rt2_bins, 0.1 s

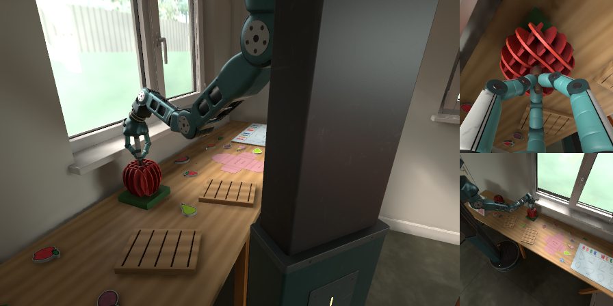R 604 247 949, -1 0 -100, -58 -82 1, 4, tips 0 -8 152, 10 6 152, -10 6 152. Base. Camera -399 313 1353, 84 -39 -38, -41 -91 1

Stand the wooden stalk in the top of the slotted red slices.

0 128 129 126 128 128 128 255 128 128 128 128 128 128 128 128 128 128 128 128
